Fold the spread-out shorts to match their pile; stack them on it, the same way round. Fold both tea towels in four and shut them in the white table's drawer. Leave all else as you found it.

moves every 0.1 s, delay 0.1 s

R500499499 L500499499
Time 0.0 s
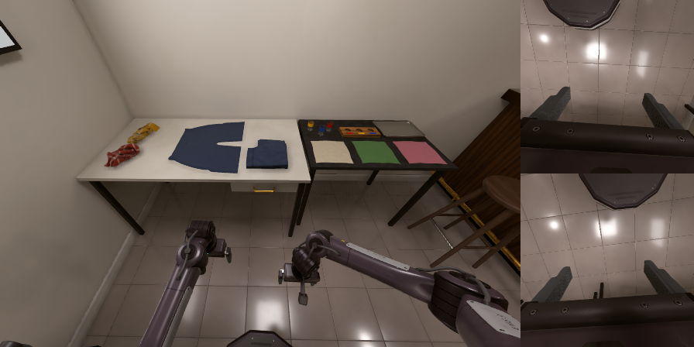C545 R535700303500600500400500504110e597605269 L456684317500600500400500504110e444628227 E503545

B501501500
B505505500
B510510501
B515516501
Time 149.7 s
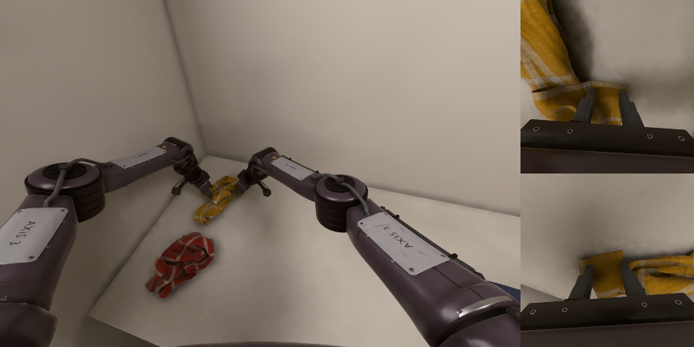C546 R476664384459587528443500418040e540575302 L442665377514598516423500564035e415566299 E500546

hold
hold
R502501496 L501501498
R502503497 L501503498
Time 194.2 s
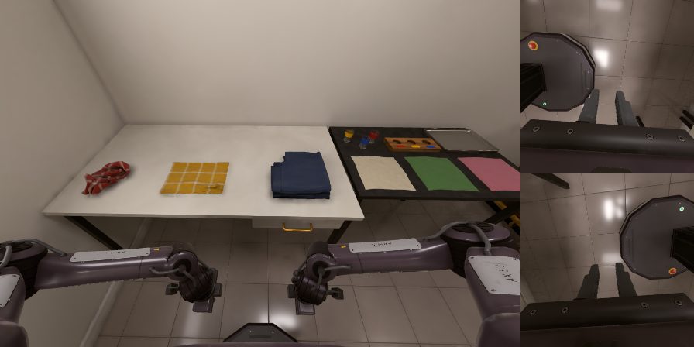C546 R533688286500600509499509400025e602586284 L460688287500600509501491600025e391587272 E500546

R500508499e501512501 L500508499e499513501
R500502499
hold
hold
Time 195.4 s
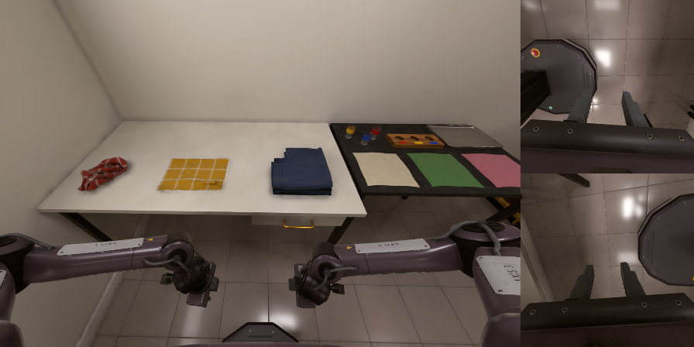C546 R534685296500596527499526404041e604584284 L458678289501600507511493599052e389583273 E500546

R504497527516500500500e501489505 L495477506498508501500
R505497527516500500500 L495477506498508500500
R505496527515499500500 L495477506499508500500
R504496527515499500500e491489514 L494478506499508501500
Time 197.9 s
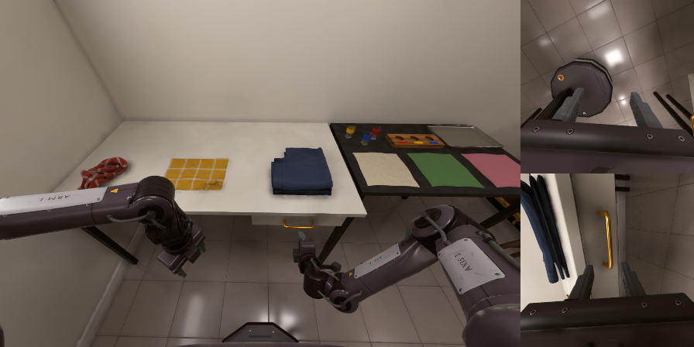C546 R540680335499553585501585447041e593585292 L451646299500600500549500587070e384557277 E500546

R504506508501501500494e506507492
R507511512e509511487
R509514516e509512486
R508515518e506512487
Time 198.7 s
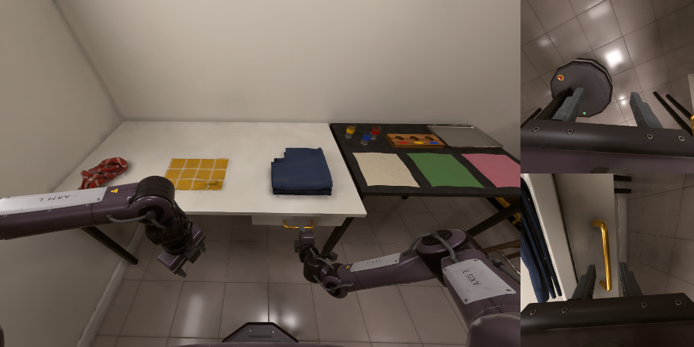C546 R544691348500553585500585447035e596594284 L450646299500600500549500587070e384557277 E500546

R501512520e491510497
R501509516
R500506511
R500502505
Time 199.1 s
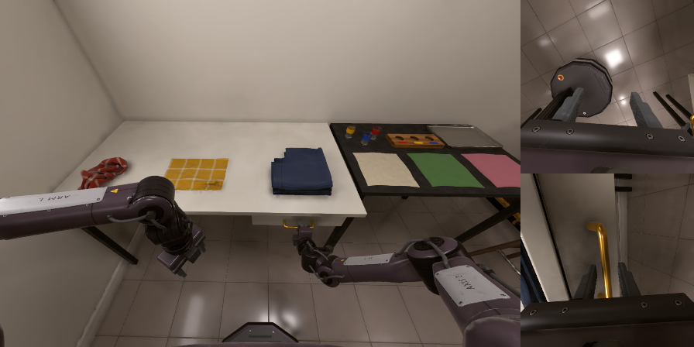C546 R544696356499553585500585447032e592599282 L450646299500600500549500587070e384557277 E500546

R500500501
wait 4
R499499499
R499499500
R499499500
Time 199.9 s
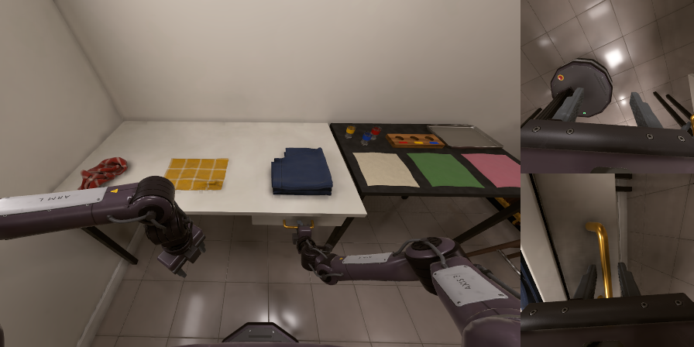C546 R544697357499553585500585447032e592599282 L450646299500600500549500587070e384557277 E500546

hold
hold
R500499499500500500469
hold
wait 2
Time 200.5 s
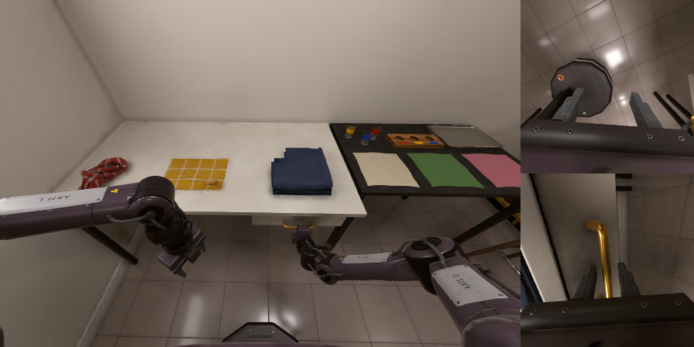C546 R544697358499553585500585447032e591599282 L450646299500600500549500587070e384557277 E500546

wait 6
R501500498
hold
hold
R501500494
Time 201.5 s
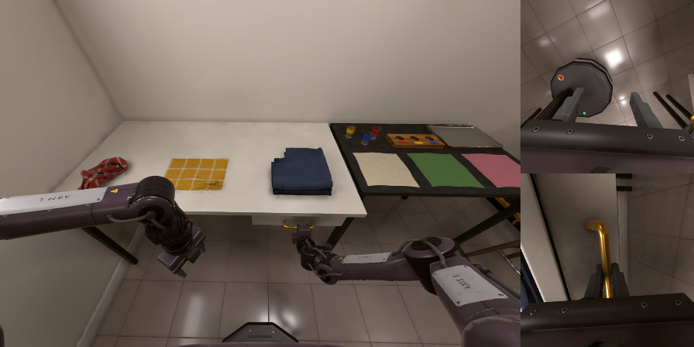C546 R544697358499553585500585447012e591599282 L451646299500600500549500587070e384557277 E500546

R501500489
R501500482
R501500475
R501500473
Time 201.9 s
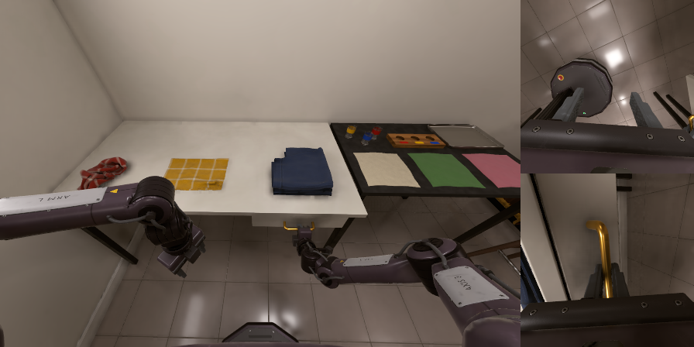C546 R544696354499553585500585447012e592599280 L451646298500600499549501587070e384557276 E500546

R501500474
R501500474
R501500474
R501500475499501500500e505505490
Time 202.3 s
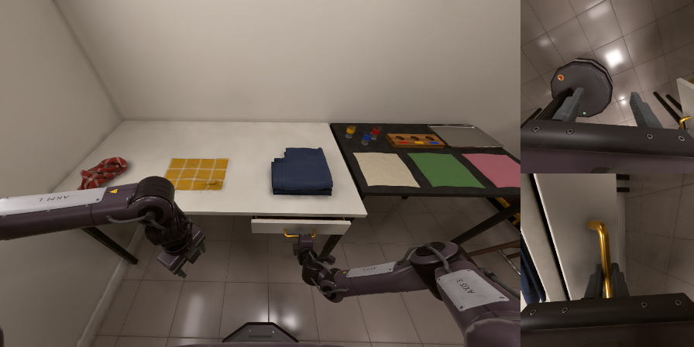C546 R544697346499552585500585448012e594600279 L451646298500600500549500587070e384557276 E500546

R501500475
R501500474
R501500474e504505490
R501500474e505507487
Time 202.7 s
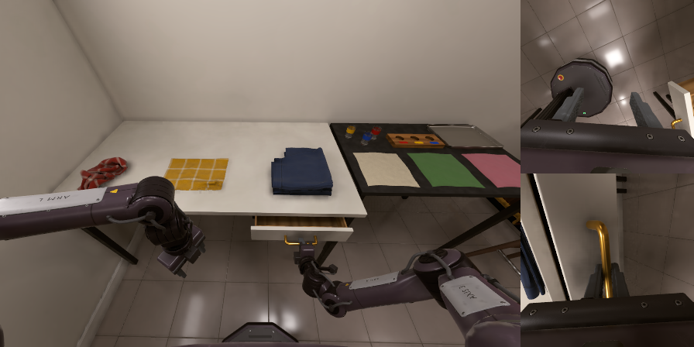C546 R544697337500552585500585448012e595601276 L451646298500600500549500587070e384557276 E500546

R501500474e504506489
R501500474
R501500474e503506489
R501500474e504507486
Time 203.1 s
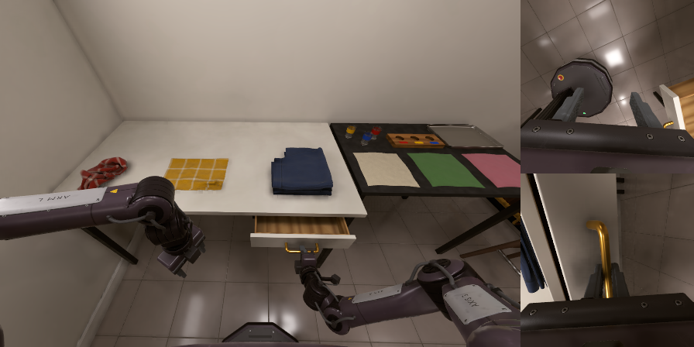C546 R544696329500552585500585448012e596604272 L451646299500600500549500587070e384557276 E500546

R502500474
R502500474
R502500474e502505488
R502500474e504507483
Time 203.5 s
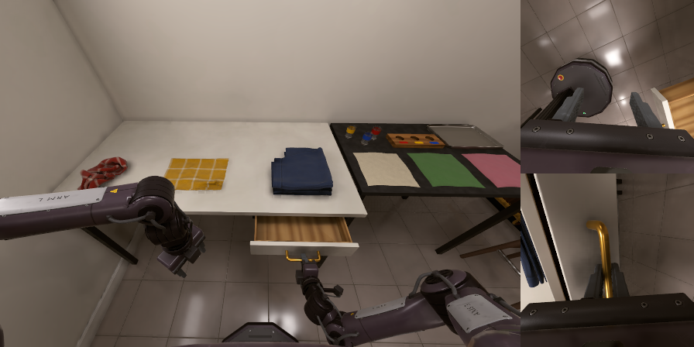C546 R544696321500552585500585448012e597606268 L451646299500600500549500587070e384557276 E500546

R502500473e504507481
R502500473e504507481
R502500475e503505485
R502500478e502504489
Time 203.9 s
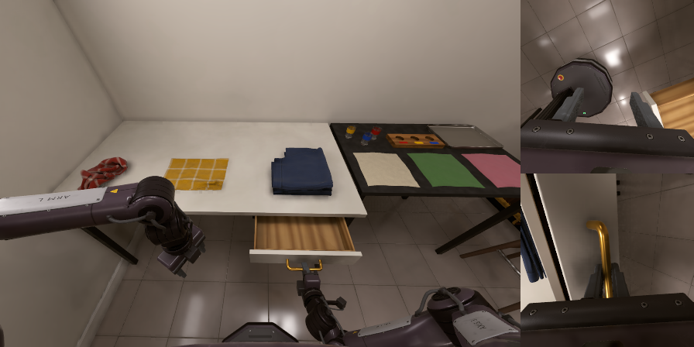C546 R544696312500552585500585448012e598610261 L451646299500600500549500587070e384557276 E500546

R502500482e502502490
Re502501493
hold
hold
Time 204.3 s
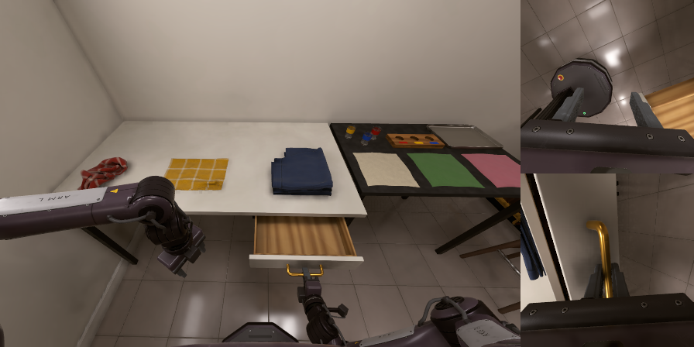C546 R544697309500552585500585448012e599611257 L451646299500600500549500587070e384557277 E500546

hold
R502500490
R502500486e502502491
R502500481e503503484
R502500478e503504481
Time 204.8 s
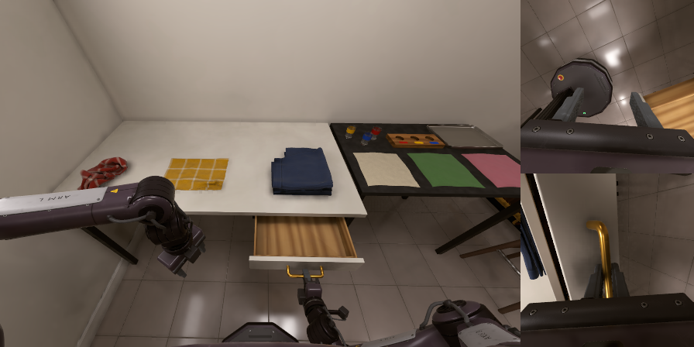C546 R544697307500552585500585448012e599611255 L451646299500600500549500587070e385557276 E500546

R502500476e503504480
R502500476499500500500e503503480
R502500477e503502480
R502500477e503502480
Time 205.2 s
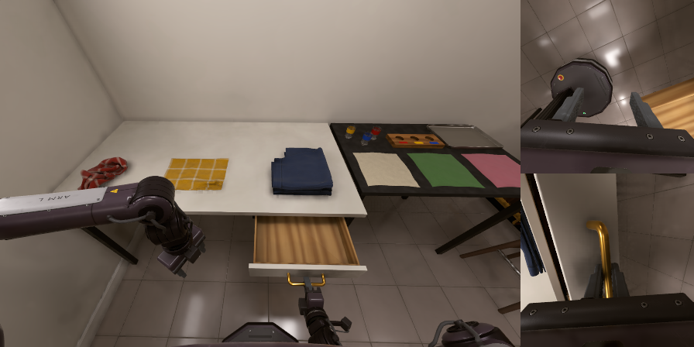C546 R544697300500552585500585448012e600613248 L451646299500600500549500587070e385557277 E500546

R502500477e502502480
R502500477e502501481
R502500480e502500484
R502500484e502500488
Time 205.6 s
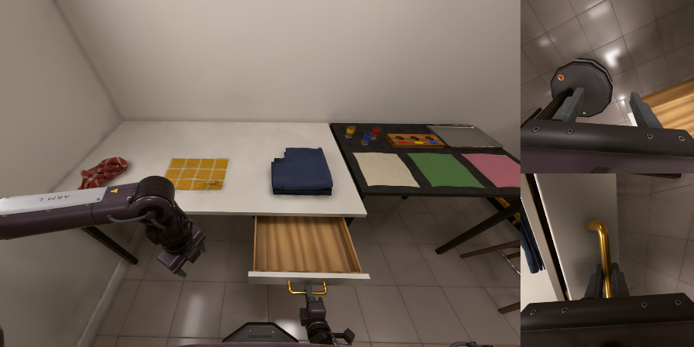C546 R544696293500552585500585448012e600614240 L451646299500600500549500587070e385557277 E500546

R503500488e501499493
hold
hold
hold
R503500491
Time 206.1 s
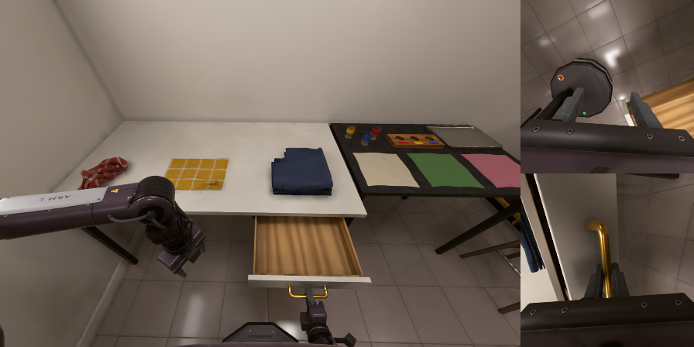C546 R544697291500552585500585448012e600614237 L451647299500600500549500587070e385557277 E500546

R502500489e502500491
R502500485e502500487
R502500482e501499488
R502500481e500499488
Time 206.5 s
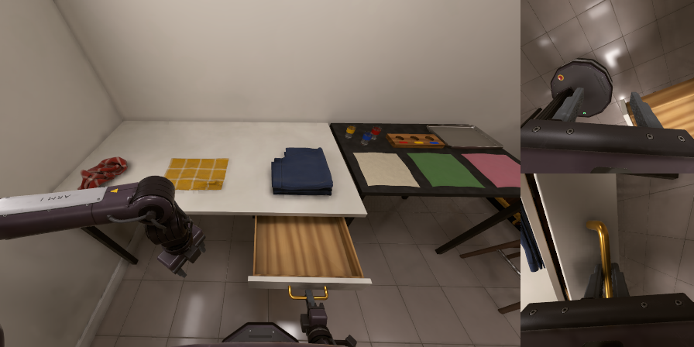C546 R544696289500552585500585448012e600614234 L451646299500600500549500587070e385557277 E500546

R503500481e501499488
R503500482e501499488
R503500482e500498488
R503500481e500498487
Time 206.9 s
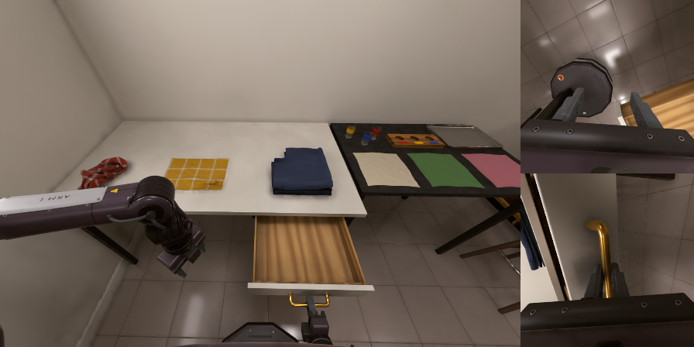C546 R544696284500552585500585448012e600614230 L451646299500600500549500587070e385557277 E500546

R503500482e500499487
R503500484e501499489
R503500486e501498491
Re501498494
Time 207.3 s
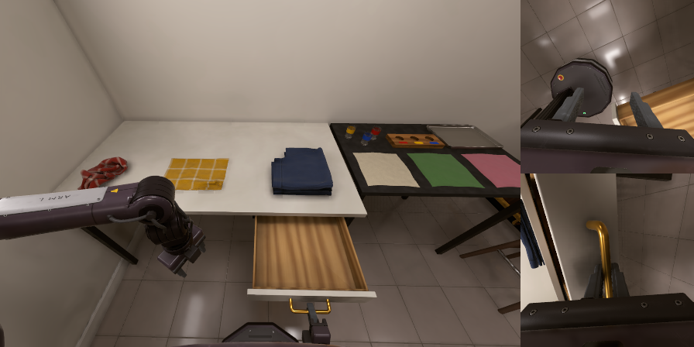C546 R544696280500552585500585448012e600614225 L451646299500600500549500587070e385557277 E500546

hold
hold
R501501496499500500538
R500501499e500499496
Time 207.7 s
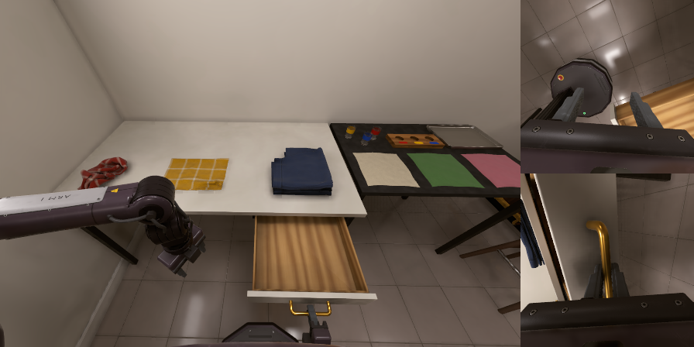C546 R544697279500552585500585448012e600614224 L451646299500600500549500587070e385557277 E500546

hold
hold
R500499501
R500499501
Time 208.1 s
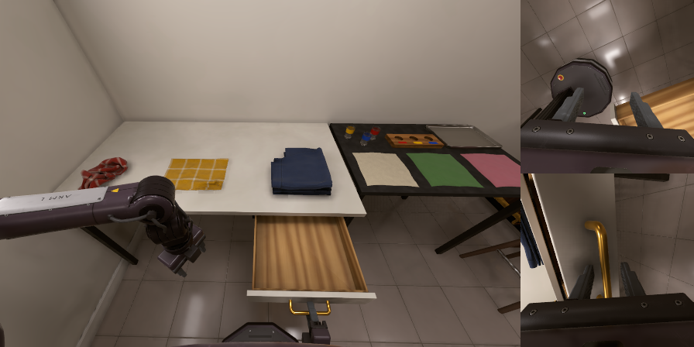C546 R543697279500553585500585447047e599614223 L450646300500600500549500587070e384557278 E500546

hold
hold
hold
hold
R500495489500500500510e500498490 L503500499500503500494
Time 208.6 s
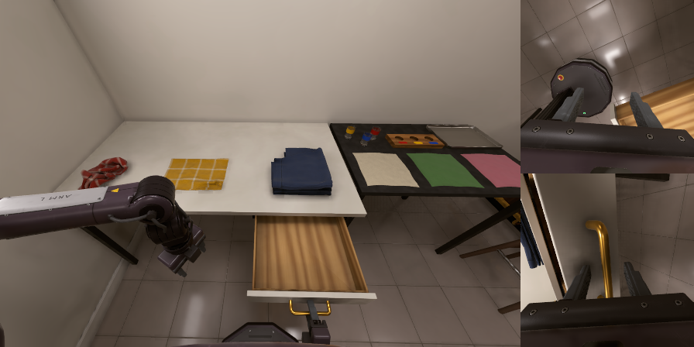C546 R543697279500553585500585447050e600614223 L450646300500600500549500587070e384557278 E500546

R500489479e502494481 L506500498500506500500e504495506
R501480480498500500500e510488483 L509499497500509500494e507491510
R503470488496500500500e519483492 L512499498501511500494e510489513
R506462497493500500500e512489498 L513499500500512500500e511489514
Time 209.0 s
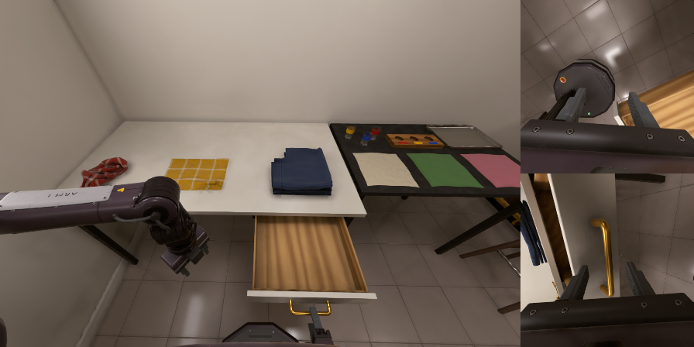C546 R543690273500555583500583445060e602611218 L453647299500600500558500581064e386555280 E500546

R506458504491499500500e528477507 L512499500500511500500e511492512
R505465510490498500500 L511500499500510500500
R503476514491498499500 L511500499500509500500
R500485524491499499500 L510501499500508500500
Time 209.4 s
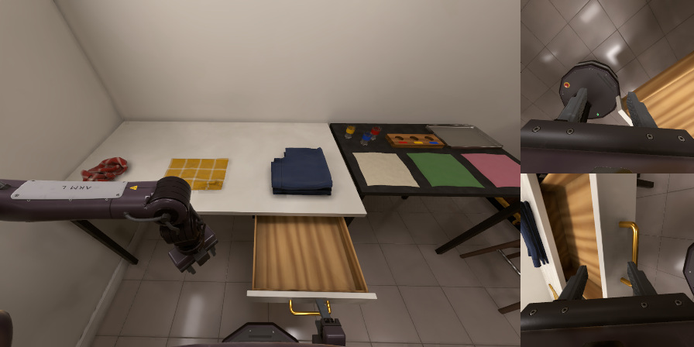C546 R545675275499566575501575434060e612601219 L458646299500600500571500571060e391552285 E500546

R500488534491499499500 L510501499500508500500
R500490543491498499500 L509502499500507499500
R500492547491498499500 L509503499500506499500
R500493542492498499500 L508502499500506500500
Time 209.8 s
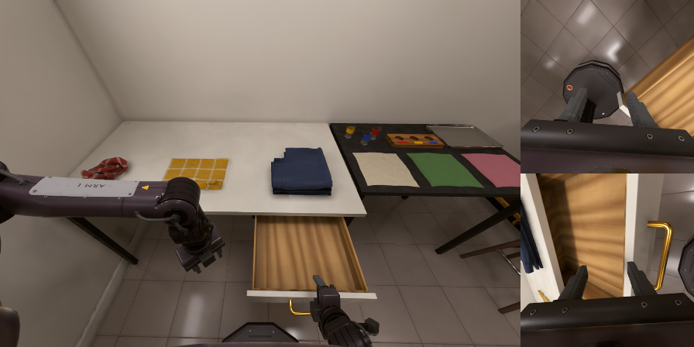C546 R545670289499575566504566425060e617598228 L462647299500600500577500563060e394552289 E500546

R500494534494498499500 L506501499500505500500
R500495530494499499500 L505501498501505500500
R499495527494499499500 L505501498501504500500
R499494523494498499500e495507500 L505501499500504500500
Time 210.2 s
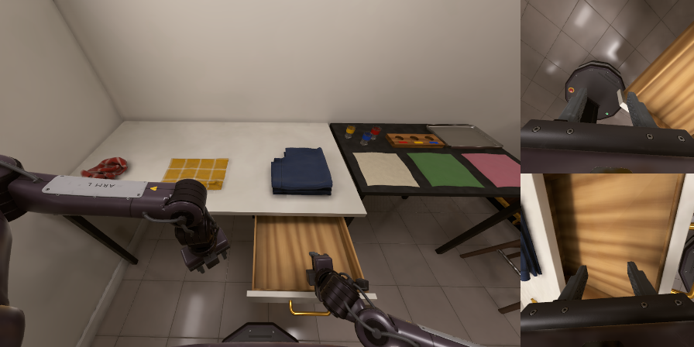C546 R545667307500582557507557418060e620594235 L466648299500600500583500556060e397553291 E500546

R498494521494498500500e485519495 L506501500500505500500
R498494521493496499500e474532492 L507501499500505500500
R498493519493492497500e463540494 L507501499500505500500
R498491519493489496500e454543501 L508500499500505500500
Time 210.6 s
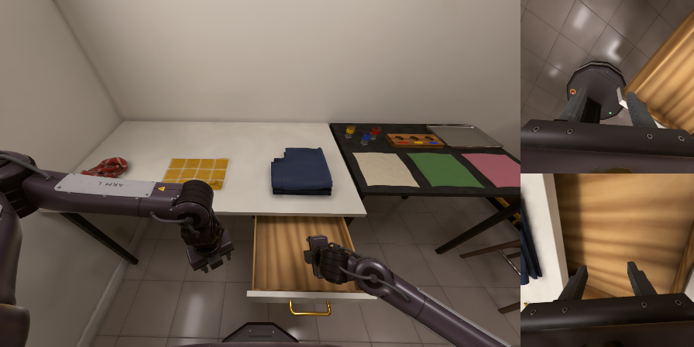C546 R545665318499587549512549414060e614602234 L468649299500600500587500550060e400553293 E500546

R497489520493488496500e443544513 L509500499500506500500
R497489519493488496500e447534526 L508500500500505500500
R496492513495490497500e470515533 L505500500500504500500
R494492510497492498500e493499537 L504500499500503500500
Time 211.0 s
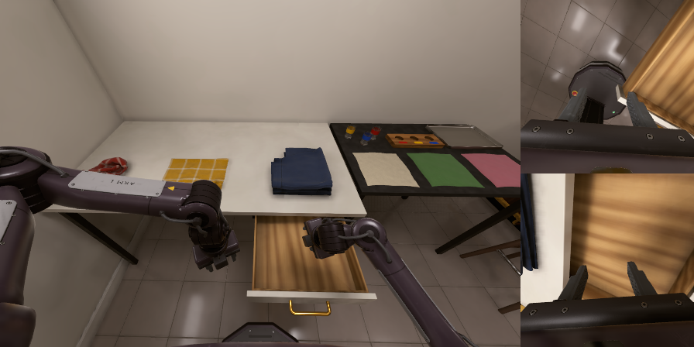C546 R544660326496591540529540413060e593618238 L472649299500600500590500543060e404554296 E500546

R487489512499492499500e521478550 L504500499500502500500
R493491510498493499500e544452560 L504500499500502500500
R506496507494494497500e539447555 L505500499500503499500
R506494510492492496500e517456549 L508500499500505499500
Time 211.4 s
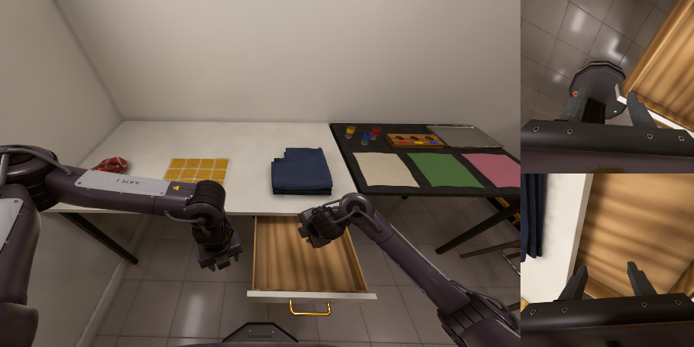C546 R541657331494593536539536415060e601609258 L474649299500600500592500539060e406554297 E500546

R498489514492488496500e504459548 L509500500501506500500
R494487515493487495500e498459545 L509500500501506500500
R494488515493487495500e493461540 L510500500500506500500
R493489513493487496500e489465534 L511500499500506500500
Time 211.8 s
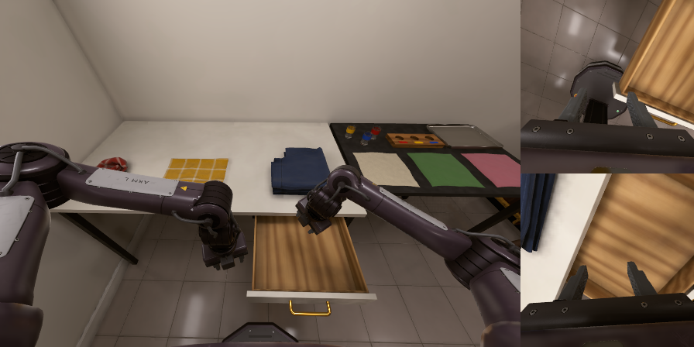C546 R540653337496597525556523420060e605590278 L478650299500600500595500531060e409554299 E500546

R492490510493487496500e486469530 L511500499500506500500
R491491508493487496500e483472527 L511500499500506500500
R491493506493487496500e482476523 L511500500500506500500
R490496503494486497500e483481518 L512500500500506500500
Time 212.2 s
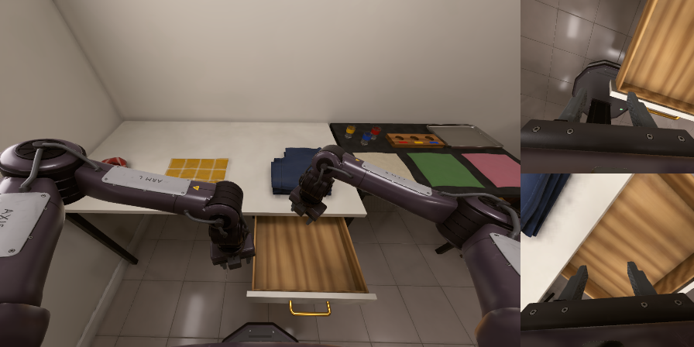C546 R537649342498599513571510431060e599576291 L483650300500600500598500522060e414554301 E500546

R488498501496486498500e485486514 L513500499500505500500
R486499501497485499500e485486513 L514500499500504500500
R484499500498485499500e484488512 L515500499500504500500
R482499501499485499500e484487511 L515500499500504499500e516497504
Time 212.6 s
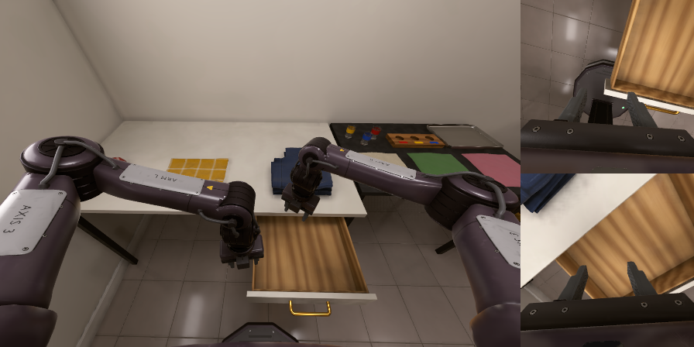C546 R531649343499600507585504448060e593568298 L489650300499600500599501515060e421554304 E500546

R480500501498485499500e480486512 L516500499501504499500e519490505
R479500501498485500500e478487512 L517500499501504500500e521490505
R477501500498484500500e476488511 L517500499500504500500e520495503
R476501500499484499500e473488511 L518501499500504500500e518501503
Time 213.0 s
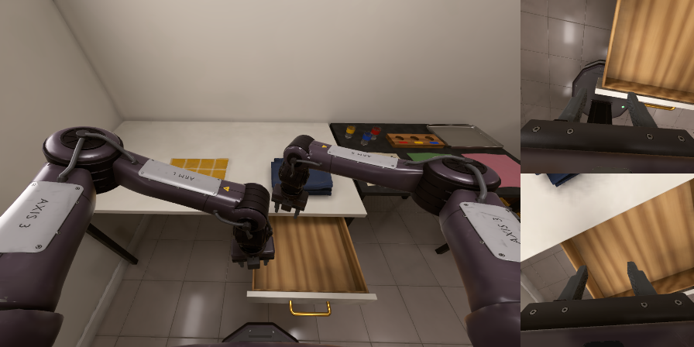C546 R523649343499600504595502469060e585563303 L497651300500600500600500508060e429552306 E500546

R474501500499485499500e471488510 L519501499500504500500
R474502500498485499500e468487509 L519500498500504500500
R476503500498487500500e470489507 L517500498500504500500
R481502499499490500500e476494505 L513500499500503499500
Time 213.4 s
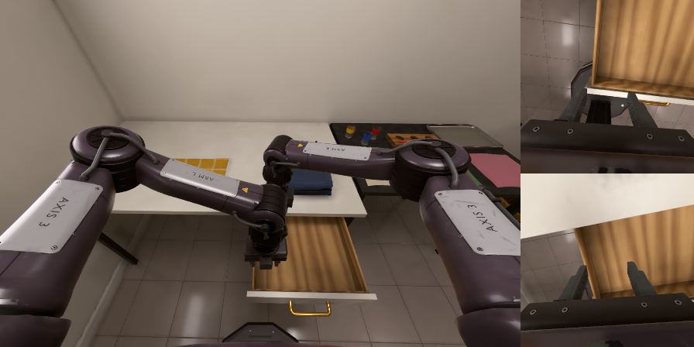C546 R513650344500600501599500490060e572557307 L504651300500600500600500503060e438552307 E500546

R488501498500493500500e485499503 L508500499
Re494501501
L501499499
hold
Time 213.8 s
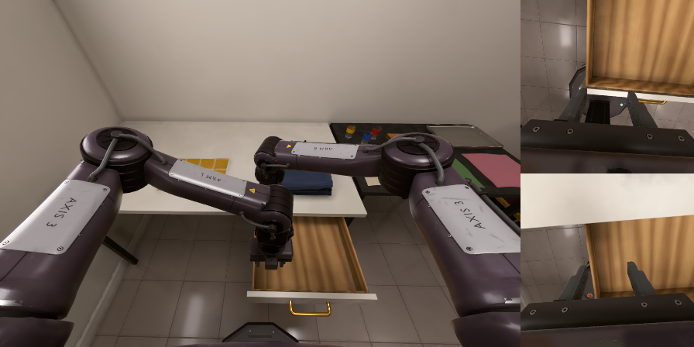C546 R507651344500600500600500500060e566555308 L508651300500600500600500500060e441552307 E500546

hold
B501501500
B505505500
B511511500
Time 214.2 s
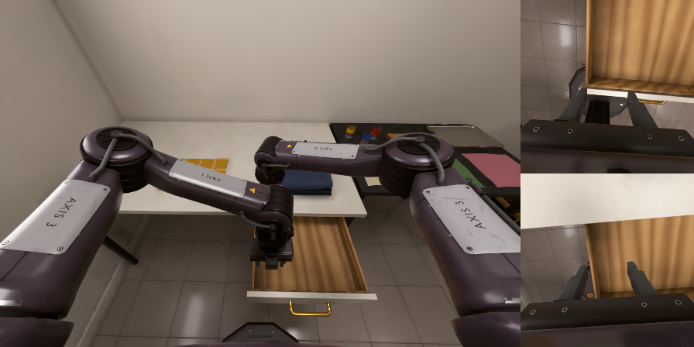C546 R507651344500600500600500500060e566555308 L508651300500600500600500500060e441552308 E500546

B516516500
L497500501500500500500 B522522500
B527527500
B531531500
